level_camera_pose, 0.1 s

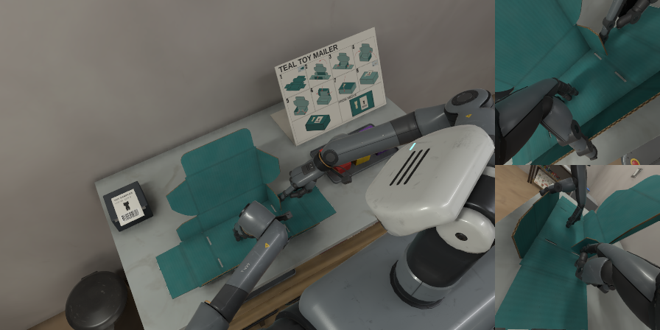R 104 1042 674, -5 100 0, -98 -5 -17, 0, tips 34 82 88, 31 124 114, 6 40 64, -13 38 59. L -44 1036 496, 12 94 -32, 44 -34 -83, 96, tips 17 14 121, 29 -107 123, 6 -107 124, -18 -107 121. Base. Camera 1074, -5 79 61, 100 7 0
R526761419495600500402495483000t500500500i500500500m500500500r500500500 L489759374512594468544466417096t500500500i500500500m500500500r500500500 B500500500

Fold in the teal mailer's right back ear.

R521761415495600500401495490000i500501499r500499500 L489761373514593465543462418096t500499501i500499500m500493499
